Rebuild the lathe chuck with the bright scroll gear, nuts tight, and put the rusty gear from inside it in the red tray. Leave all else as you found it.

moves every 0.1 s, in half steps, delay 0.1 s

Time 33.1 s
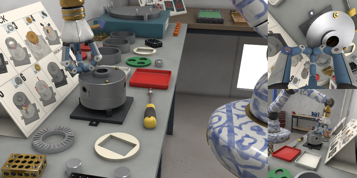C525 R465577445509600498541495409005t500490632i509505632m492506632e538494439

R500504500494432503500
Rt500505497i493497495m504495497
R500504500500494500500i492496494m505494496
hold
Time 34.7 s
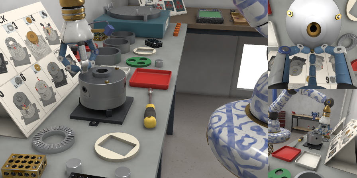C525 R465577445508600498430505428014t500485632i513507632m487508632e537493434

R500498502510612499500
R500500500508610499500t500500501
R500500500508610497500
R500498500510612497500
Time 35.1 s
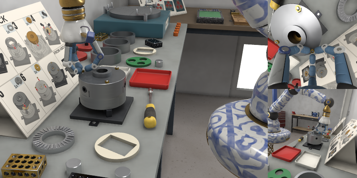C525 R465577445508600498401508506015t500485632i513508632m487508632e536493429

R500500500510612499500
R500500500508610499500
R500500500508610499500
R500500500510610497500
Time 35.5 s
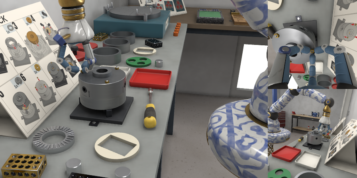C525 R465576445508600498440506580015t500485633i513508632m487508632e535493424

R500500500510610497500
R500500500510612499500
R500498502510612499500
R500498502508612499500
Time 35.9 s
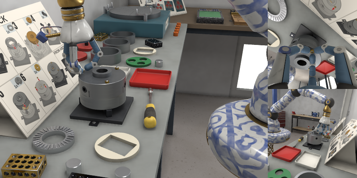C525 R465577445509600499522500598015t500485633i513508632m487508632e533494419

R500500500508610499500t500503500i498499501m502498501
R502502500510610499500t500505500i496498501m504497501
R500504500510604499500t500505500i496498500m504497500
R500502500506564499500t500505500i495497500m505497500
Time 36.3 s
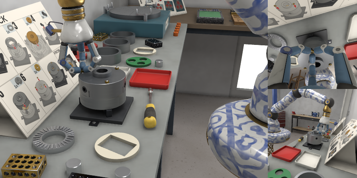C525 R465577445509600498587493548009t500488633i511506633m489506633e532496414

R500502500500514500500t500499499i495497499m500499499
R500502500496456500500t500501499i499499499m501499499
R500504500494410501500t500503498i497498497m504497497
R500502500492392501500t500505497i496498496m506497496
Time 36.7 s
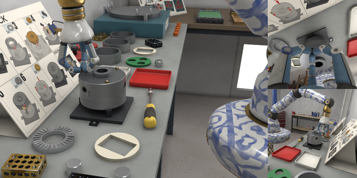C525 R465577445508600498585494553006t500489633i508505633m489506633e532496413

R500502500492388501500i496497497
R500502500492388503500
R502502500490388503500t500505497
R502502502490388501500t500506497i495497497m506497497
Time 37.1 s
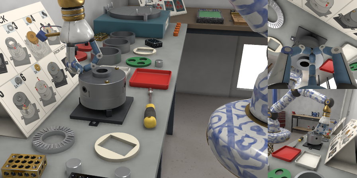C525 R465577445508600499517500599006t500489633i509505632m490506632e533494418

R500502502492390501500i494497496m506496496
R500502502492390503500t500507496i493497495m507496496
R500504502492388503500
R500504502492388501500
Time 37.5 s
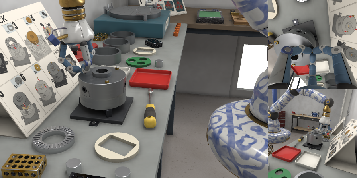C525 R465577445507600499438505578005t500489633i509504632m491506632e535493423

R500504502492388501500
R500504502492388503500
R500504502492388503500i491497495m505494497
R500504502492390501500t500504497i494499496m502495498
